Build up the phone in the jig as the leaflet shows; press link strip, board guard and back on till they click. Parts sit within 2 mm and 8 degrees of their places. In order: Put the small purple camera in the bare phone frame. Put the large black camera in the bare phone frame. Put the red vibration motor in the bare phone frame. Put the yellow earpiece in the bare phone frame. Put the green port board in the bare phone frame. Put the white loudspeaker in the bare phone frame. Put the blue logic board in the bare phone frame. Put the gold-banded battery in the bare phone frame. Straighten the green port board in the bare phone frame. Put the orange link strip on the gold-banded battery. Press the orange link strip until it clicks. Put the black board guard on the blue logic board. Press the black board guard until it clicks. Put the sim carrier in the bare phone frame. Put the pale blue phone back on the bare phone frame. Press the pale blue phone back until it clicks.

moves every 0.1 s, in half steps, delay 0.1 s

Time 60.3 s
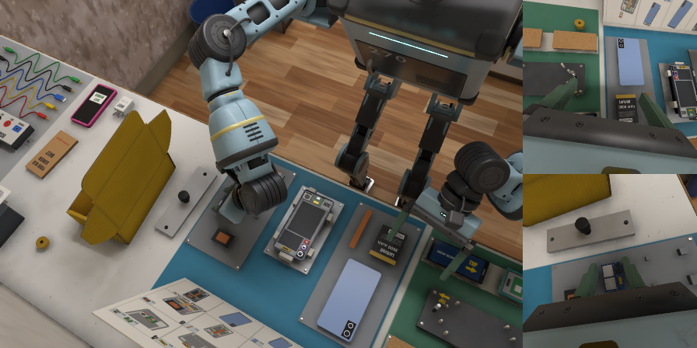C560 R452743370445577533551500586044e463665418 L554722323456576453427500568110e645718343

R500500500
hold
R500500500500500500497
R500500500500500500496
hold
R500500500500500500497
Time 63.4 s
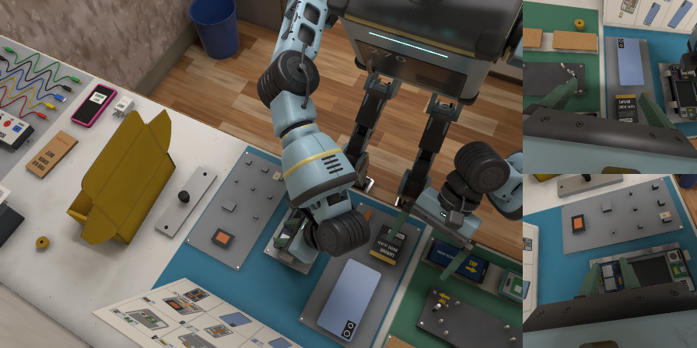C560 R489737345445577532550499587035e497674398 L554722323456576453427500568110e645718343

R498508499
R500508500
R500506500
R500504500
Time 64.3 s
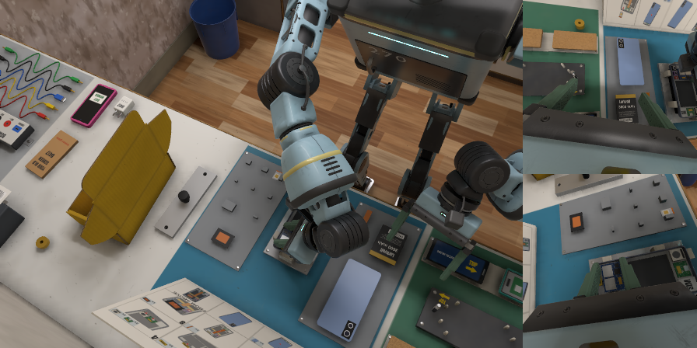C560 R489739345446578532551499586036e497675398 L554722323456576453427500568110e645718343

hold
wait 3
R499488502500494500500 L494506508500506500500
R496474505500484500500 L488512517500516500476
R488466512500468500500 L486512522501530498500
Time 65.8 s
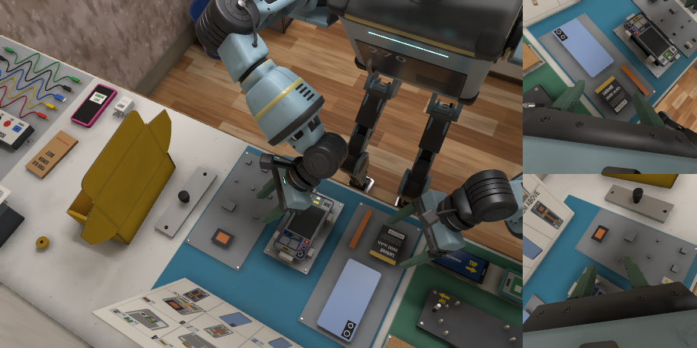C560 R478729358438577485476500597050e469649418 L547730334438578495492500600086e652718345

R471492539502442501500e415508593 L489524519500556500500
R471490539502442501500e412528605 L493524515500550500500
R472488542500442500500e420532617 L497522512500544500500
R472488542500444500500e429540626 L499518506497532501500
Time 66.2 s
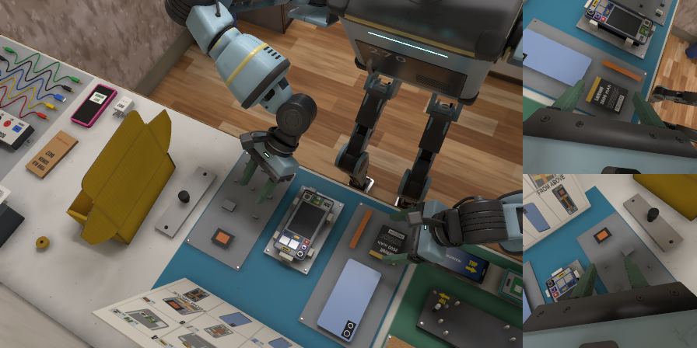C560 R472726367451577459436500577050e451650439 L545735338441578521533500594086e648719344

R473490540500444500500e441554629 L498516504499520502500
R474492537500450500500e455554622 L500514500500510500500
R478492529499458502500e477532597 L500510500
R483496523500470500500e489520572
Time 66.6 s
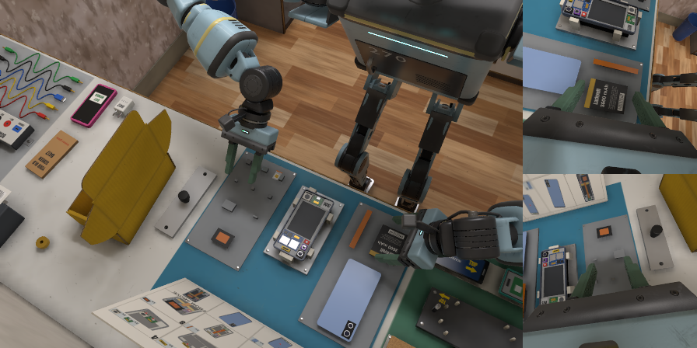C560 R466724375472577443410500544050e438660467 L545738339445578530549501587086e645720344

R487496518500482500500e493522549
R493496510500492500500
hold
hold
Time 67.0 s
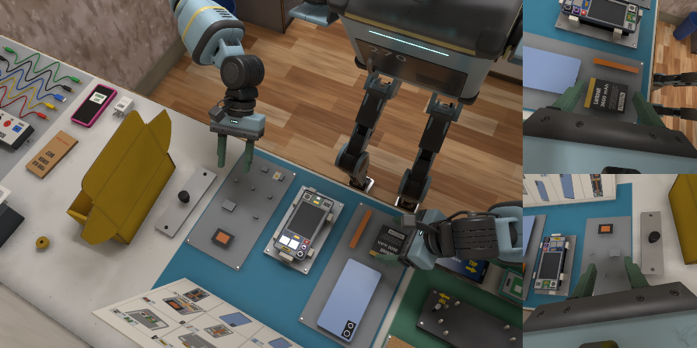C560 R463722379481577438404500529050e436664478 L545739339446578530549501587086e645719344

hold
L500500500
L500504500
L499510497
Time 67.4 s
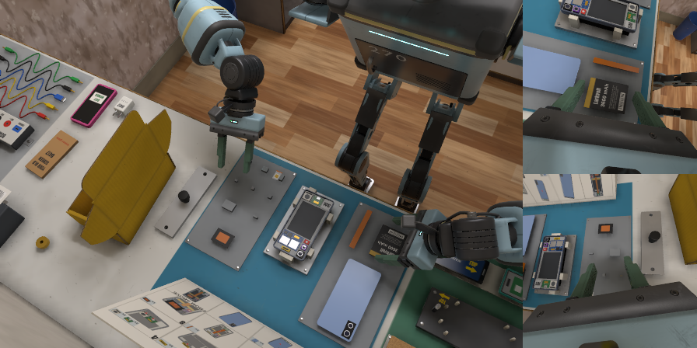C560 R463723379481577439404500529050e436664478 L545739339446578530549501587086e645719344

L499512497502500501500
L500512500
L500510500
L500508500
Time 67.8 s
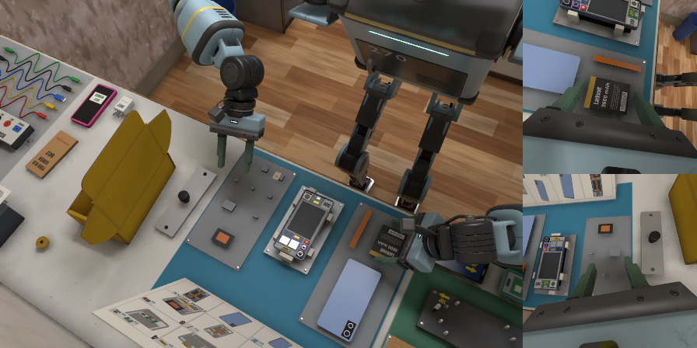C560 R463723379481577439404500530050e436664478 L545742339445578531549500587086e645720345

L500506500
hold
hold
hold
L500500500500500500497
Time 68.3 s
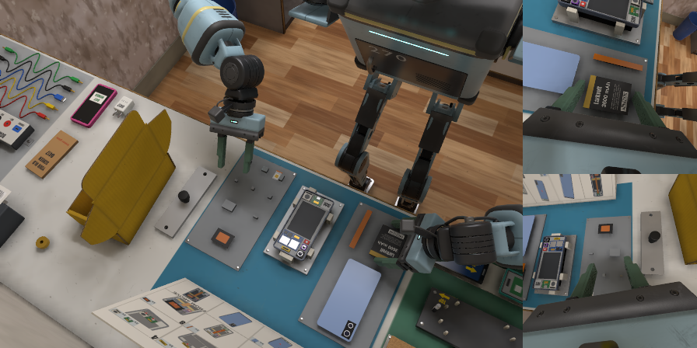C560 R463723379481577439404500530050e436664478 L545743339445578531549500587086e645721345

hold
L500500500500500500497
hold
L500500500500500500497
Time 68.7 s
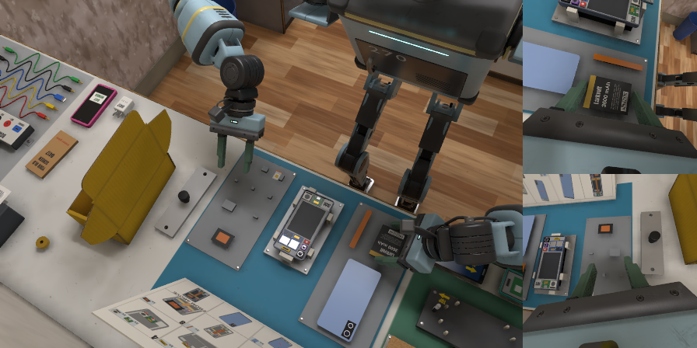C560 R463723379481577439404500530050e436664478 L545743339445578531549500587080e645721345

hold
L500500500500500500497
hold
L500494500
L500478500
L489460504
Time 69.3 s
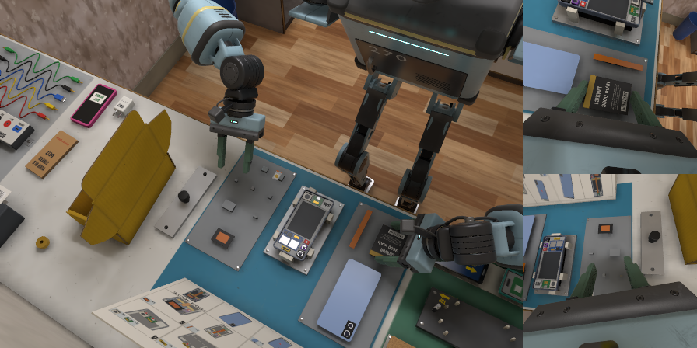C560 R463723379481577439404500530050e436664478 L545742339445578531549500587077e645721345

L471452511
L448456518
L427474524
L417490528
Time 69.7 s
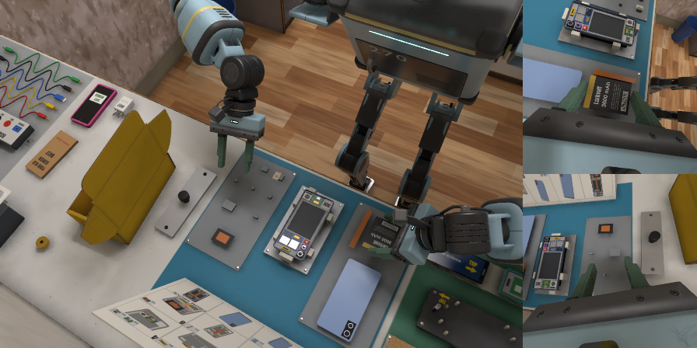C560 R463723379481577439404500530050e436664478 L538733341445578531549500587077e638718342

L413498531
L414500529498500499500
L413500531
L416500530
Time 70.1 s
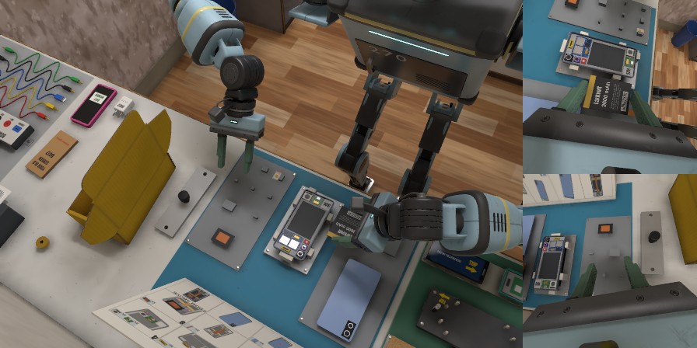C560 R463723379481577439404500530050e436664478 L520732347446578531550500587077e620718341

L425506525
L441512519
L463516514
L481518507
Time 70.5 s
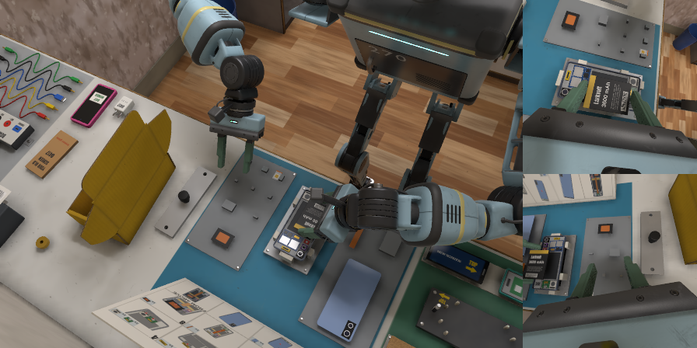C560 R463723379481577439404500530050e436664478 L503733353446578531550500587077e605717343

L495516502
L500510500
hold
L500500500
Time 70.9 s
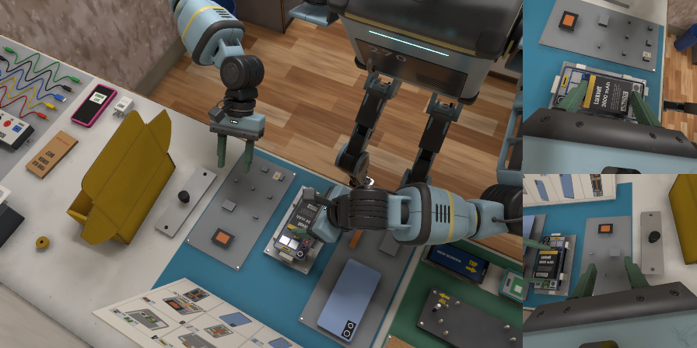C560 R463723379481577439404500530050e436664478 L501737354446578531550500587077e604718345

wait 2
L500502500
L499506502
L501508503
L502506501
